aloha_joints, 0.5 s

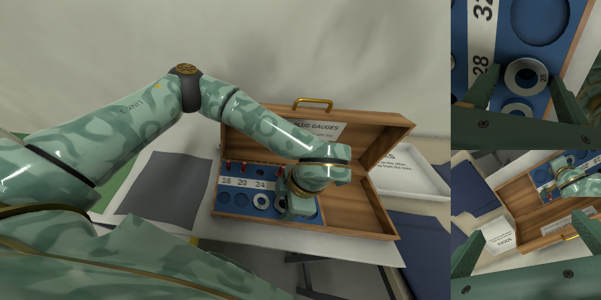R joints 169 42 -101 101 -93 144 -172, 295 -199 500, 12 1 -99, 0 100 1, 110. L joints 96 0 -100 104 -124 97 -1, 343 -66 57, 0 1 -100, -97 -25 -1, 65. Torso joints 312. Base. Head 23 52. Camera 146 29 481, 57 24 -78, 39 -92 0
[1.676, 0.006, -1.747, 1.814, -2.170, 1.699, -0.021, 0.59, 2.943, 0.731, -1.766, 1.764, -1.629, 2.513, -3.000, 1.00, 0.312, 0.000, 0.000, 0.000, 0.398, 0.901]

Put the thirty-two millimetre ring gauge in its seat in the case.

[1.786, 0.163, -1.672, 1.995, -2.090, 1.763, -0.040, 0.65, 2.942, 0.729, -1.765, 1.763, -1.628, 2.512, -2.999, 1.00, 0.312, 0.000, 0.000, 0.000, 0.397, 0.903]
